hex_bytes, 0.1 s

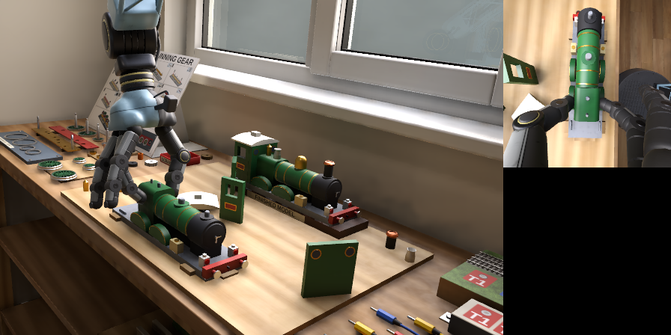R -152 313 823, 22 93 -28, -76 -1 -65, 40, tips 0 -33 176, 30 98 175, 0 30 178, -30 98 174. Camera 397, 2 30 95, 100 -7 0

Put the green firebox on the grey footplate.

7FA7FC8047F2807809D6A800800800800800800800800800800800800
